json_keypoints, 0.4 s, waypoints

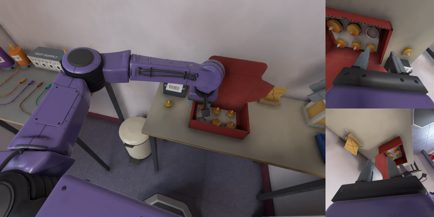R 585 -349 248, 13 40 -91, -95 30 -1, 40. L 537 -3 110, 25 1 -97, -5 100 -1, 56. Base. Camera 120 22 613, 56 18 -81, 30 -95 0
{"right": {"points": [568.9, -397.1, 356.7, 613.5, -358.0, 248.1, 556.1, -339.9, 247.7]}, "left": {"points": [507.1, -4.1, 226.0, 534.7, 34.8, 109.5, 538.5, -41.2, 109.9]}, "base": [0.0, 0.0, 0.000]}

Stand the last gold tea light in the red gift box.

{"right": {"points": [568.7, -396.7, 357.0, 613.3, -358.0, 248.2, 556.0, -339.9, 247.8]}, "left": {"points": [529.6, 127.8, 187.4, 556.8, 167.7, 71.2, 560.7, 91.7, 70.9]}}
